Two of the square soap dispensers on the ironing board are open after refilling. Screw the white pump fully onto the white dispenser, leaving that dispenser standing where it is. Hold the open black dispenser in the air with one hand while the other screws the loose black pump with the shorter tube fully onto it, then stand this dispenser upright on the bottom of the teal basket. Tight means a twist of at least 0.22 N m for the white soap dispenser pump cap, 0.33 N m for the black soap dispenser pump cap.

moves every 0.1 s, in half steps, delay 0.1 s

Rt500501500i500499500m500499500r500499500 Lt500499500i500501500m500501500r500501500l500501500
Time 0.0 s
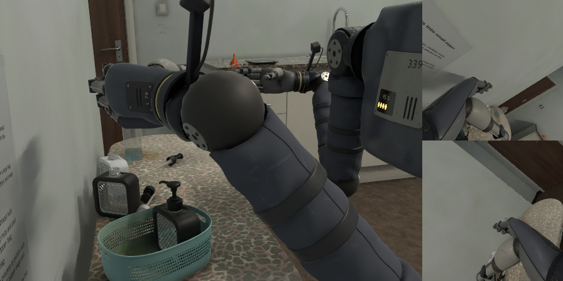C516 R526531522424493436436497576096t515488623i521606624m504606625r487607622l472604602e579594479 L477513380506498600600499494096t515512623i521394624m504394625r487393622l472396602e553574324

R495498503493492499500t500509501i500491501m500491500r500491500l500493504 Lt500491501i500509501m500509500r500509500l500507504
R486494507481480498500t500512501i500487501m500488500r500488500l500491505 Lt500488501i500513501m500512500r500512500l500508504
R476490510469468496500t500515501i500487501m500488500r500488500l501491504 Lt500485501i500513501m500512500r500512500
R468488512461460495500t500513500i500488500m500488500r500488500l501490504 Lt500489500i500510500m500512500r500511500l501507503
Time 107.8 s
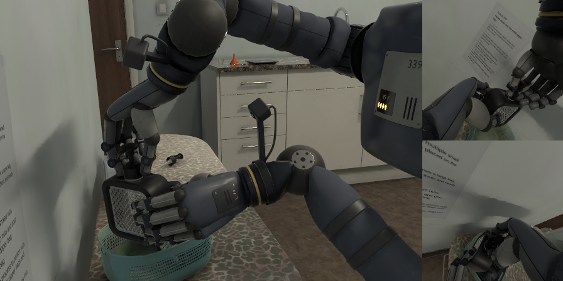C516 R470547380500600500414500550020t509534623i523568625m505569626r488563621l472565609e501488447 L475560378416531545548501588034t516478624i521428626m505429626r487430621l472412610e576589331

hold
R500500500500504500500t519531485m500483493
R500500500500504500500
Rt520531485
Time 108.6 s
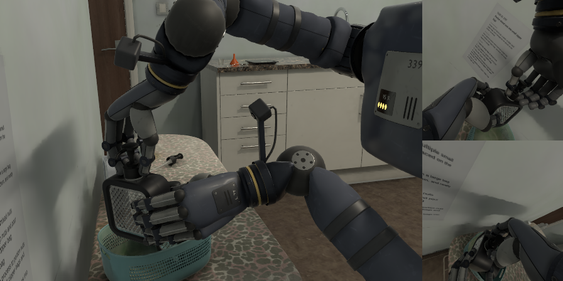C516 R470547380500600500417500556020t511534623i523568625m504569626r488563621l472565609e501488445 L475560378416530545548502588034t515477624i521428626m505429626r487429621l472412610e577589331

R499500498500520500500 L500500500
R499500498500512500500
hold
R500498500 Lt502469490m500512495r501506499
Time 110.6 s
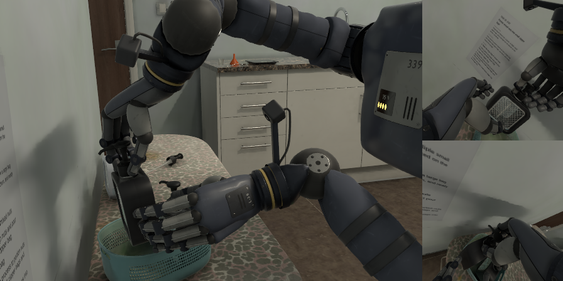C516 R467546384499600499413500550016t527535623i519571625m503563624r488562621l472565609e500487452 L482560373417530547550502586068t515495625i521411625m504412625r487413622l472404607e584588324

R501496545495502503500t493517494i500486496m501495498 L529488433500526500500l501505502e548448380
R504498538496502505500t492519493i500485496m502494498 L515486438500528500500l500505502e541434384
R504498529497502504500t493523491i501484496 L506488452500522500500l500503501e530440410
R504498521498502501500t494527488i501482495m501491496 L505490466500514500500
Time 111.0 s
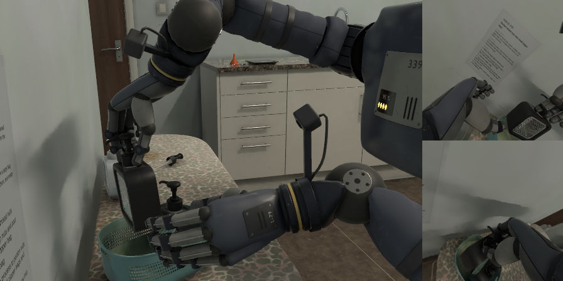C516 R468546393496600495414499551019t523534624i520571625m504565625r488563621l472565609e500486461 L487557360428530563566502575067t515494625i521413626m504412625r487412622l472411609e593576301

R502498512t495529487m501489496 L504494482498508501500
Rm501489495 L503498492
R501500502 L501500497500502500500
hold
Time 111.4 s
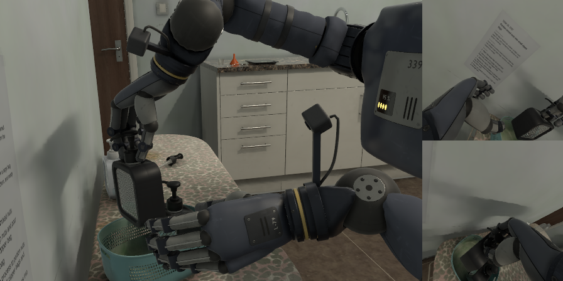C516 R468545394497600495414500551019t520534624i520571625m503566625r488563621l472565609e500486463 L488557358430530565568502573067t515494625i521413626m504412625r487413622l473412610e595572296

Rt497528488m502487495
hold
R500500500
R503510501503494505500
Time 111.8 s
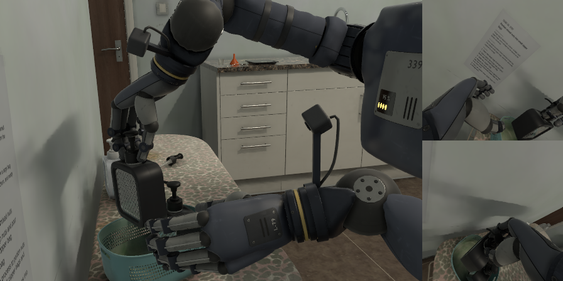C516 R468546394497600495414500552020t518534624i521570625m504567626r488563621l472565609e500486463 L488557358430530565569502573067t515494625i521413626m504412625r487413622l473412610e595572296

R505524502506486511500t498529487
R505550502506488511500
R504576500504494507500
R502584499e489538488
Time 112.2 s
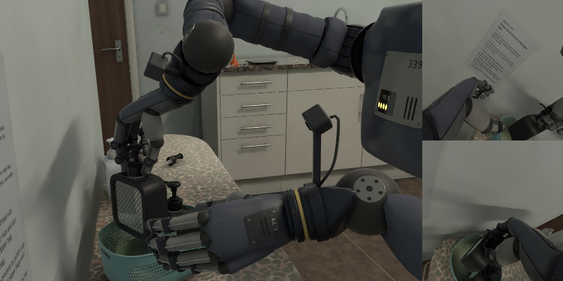C516 R469559394490599498411492545020t516534624i521570625m504567626r488563621l472565609e498491462 L488557358430530565569502573067t515494625i521413626m504412625r487413622l473412610e595572296

R500576500e491536491
R500558500e494530492
R502542499e495522496
R502526499e497514495 L500498500
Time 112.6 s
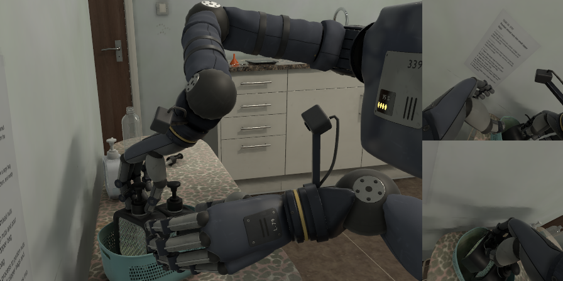C516 R469571394490599498411492545020t516534624i521570625m504568626r488563621l472565609e497498460 L488557358430530565569502573067t515494625i521413626m504412625r487413622l473412610e595572296

R500516500
R501508502
R501504502
R501502502500498500500
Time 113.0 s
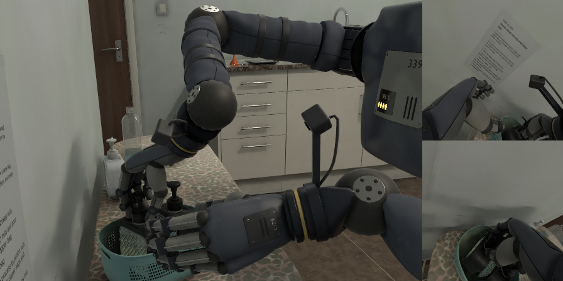C516 R468572394490599498411492545020t516534624i521570625m504568626r488563621l472565609e497499459 L488557358430530565569502573067t515494625i521413626m504412625r487413622l473412610e595572296

hold
R500502500500500500500
Rt499528487m501485493
Rt499522491i499487496m501488495
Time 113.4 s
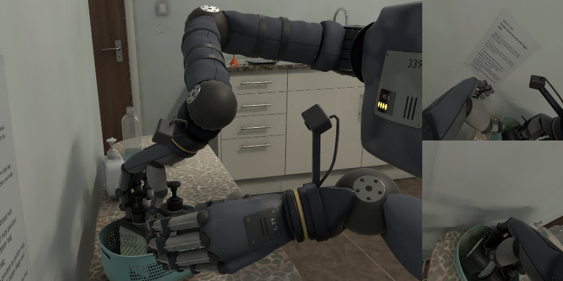C516 R468572394490599498411492544020t516534624i521570625m504568626r488563621l472565609e497499460 L488557358430530565569502573067t515494625i521413626m504412625r487413622l473412610e595572296

Rt500508498i500495499m500496499
R501504502t501499500i500501500m500501500r500501500l500501500
Rt501498500i500502500m500502500r500503500l500502500
Rt500497500i500503500m500503500r500504500l500504500
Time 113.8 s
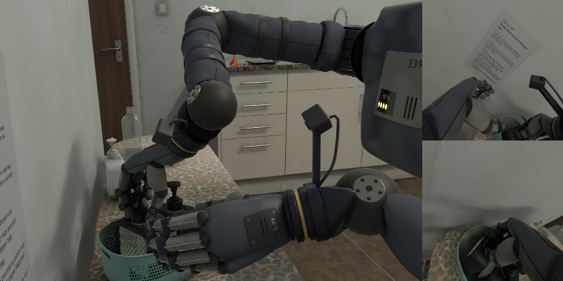C516 R468572394490599498411492544024t517533624i521573625m504570626r488564621l472566609e497499460 L488557358430530565569502573067t515494625i521413626m504412625r487413622l473412610e595572296

Rt499495500i500503500m500504500r500505500l500505500
Rt498481500i499512500m500511499r500511500l500513500
Rt498476500i500512500r500512500
Rt498476500i500506500m500506500r500511500l501508500
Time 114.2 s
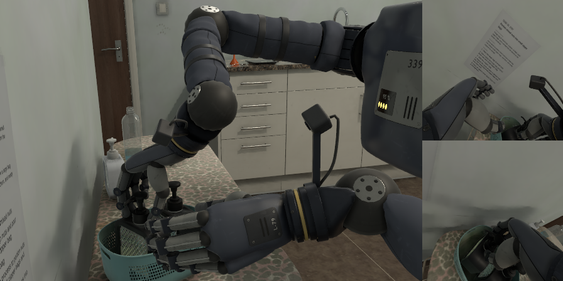C516 R468572394490599498411492544047t516520624i521583625m504580625r488575621l472578609e497499460 L488557358430530565569502573067t515494625i521413626m504412625r487413622l473412610e595572296

Rt498482499i500498500l500504500
R500500500i500495500m500499500l500503500
R496478502t499496500
R495450503t500502501r500498500l500498500
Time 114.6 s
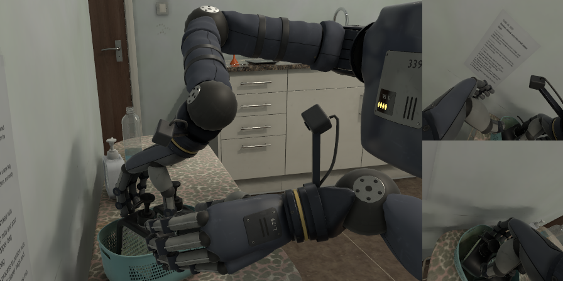C516 R468571394490599498411492544063t514502623i521580625m504580625r488581621l472583609e497498460 L487557358430530565569502573067t515494625i521413626m504412625r487413622l473412610e595572296

R496428505t501511502i500497500m500498500r500500501l500500501
R502418504t501505501i500500501m501500500l500501500e512452514
R517422511t501506500i500501500m500501500r500501500e514450518
R532434522t501504500i500499500m501500500e514458527
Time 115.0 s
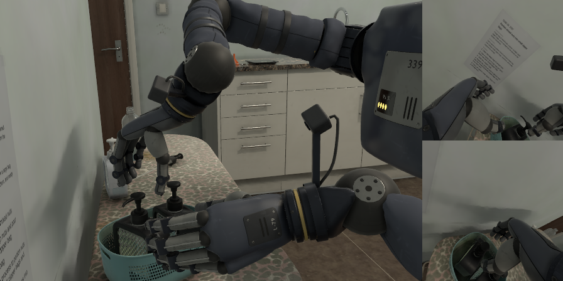C516 R469554396490599498411492544055t515510624i521580626m504580625r488581622l472583609e499489464 L487557358430530565569502573067t515494625i521413626m504412625r487413622l473412610e595572296

R536448526t501516498i500492498m500496499
R532460522t500502500i500501500m500501500
R523472515m500502500
R514482511
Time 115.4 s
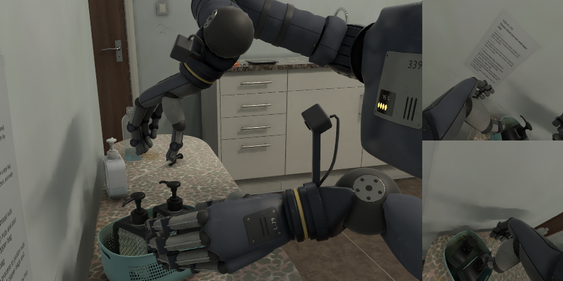C516 R476545401489599498411491544049t515516624i521579625m504580625r488581622l472583609e501483469 L488557358430530565569502573067t515494625i521413626m504412625r487413622l473412610e595572296

R510490506
R504494503
R501498502
hold
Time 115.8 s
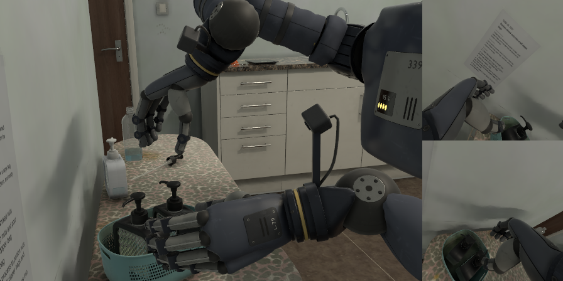C516 R477544402490599498411492544052t515514624i521580626m504581625r488581622l472583609e501483470 L487557358430530565569502573067t515494625i521413626m504412625r487413622l473412610e595572296

hold
hold
hold
hold
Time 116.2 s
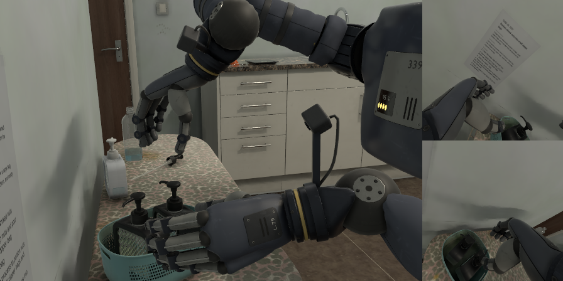C516 R477544402490599498411492544052t515514624i521580626m504581625r488581622l472583609e501483470 L487557358430530565569502573067t515494625i521413626m504412625r487413622l473412610e595572296

hold
hold
hold
hold
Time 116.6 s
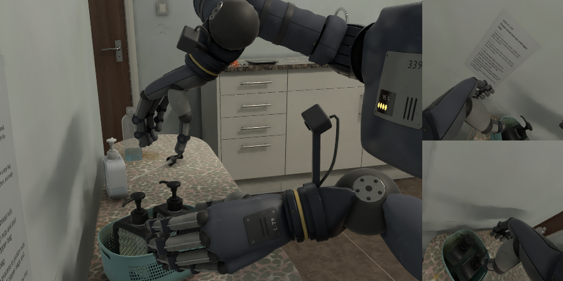C516 R477544402490599498411492544052t515514624i521580626m504581625r488581622l472583609e501483470 L487557358430530565569502573067t515494625i521413626m504412625r487413622l473412610e595572296

hold
hold
hold
hold
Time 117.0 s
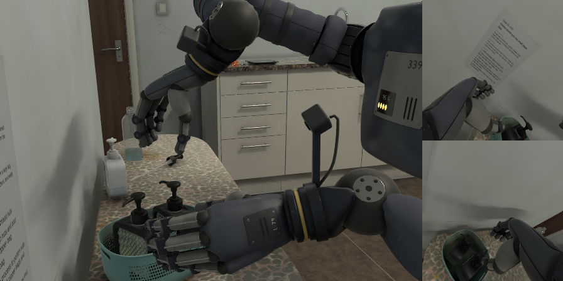C516 R477544402490599498411492544052t515514624i521580626m504581625r488581622l472583609e501483470 L487557358430530565569502573067t515494625i521413626m504412625r487413622l473412610e595572296

hold
hold
hold
hold
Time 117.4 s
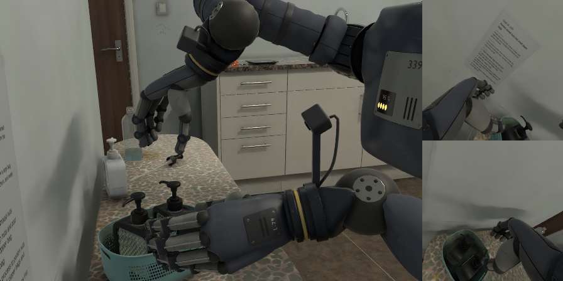C516 R477544402490599498411492544052t515514624i521580626m504581625r488581622l472583609e501483470 L487557358430530565569502573067t515494625i521413626m504412625r487413622l473412610e595572296

done
